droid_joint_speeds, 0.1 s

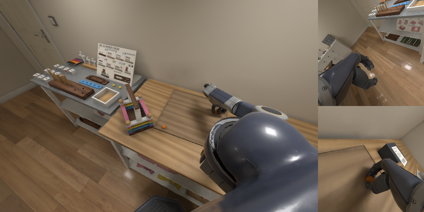R joints 83 70 -99 57 40 -80 106, 326 -692 21, 0 0 -100, -48 -88 0, 17, tips 15 31 124, 24 62 125, 6 63 125, -10 40 65, -22 39 58. L joints 87 55 -50 118 57 -101 12, 386 409 251, 0 0 -100, -99 -17 0, 32, tips 15 -23 124, 23 -70 125, 7 -70 125, -10 -40 66, -22 -39 59. Torso joints 614. Base. Head -34 46. Camera 99 -46 656, 57 -39 -72, -56 -83 0

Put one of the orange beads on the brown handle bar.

[0.03, 0.05, 0.03, 0.08, 0.02, -0.07, -0.02, 0.99, 0.000, 0.000, 0.000, -0.004, -0.018, -0.012, 0.000, 0.000, 0.000, 0.000, 0.000, -0.016, 0.000, 0.010, -0.012, 0.00, 0.00, 0.00, 0.00, 0.00, 0.00, 0.00, 0.66, 0.000, 0.000, 0.000, 0.000, 0.000, 0.000, 0.000, 0.000, 0.000, 0.000, 0.000, 0.000, 0.000, 0.000, 0.000, 0.000, 0.000, 0.000, 0.00, 0.00, 0.00]
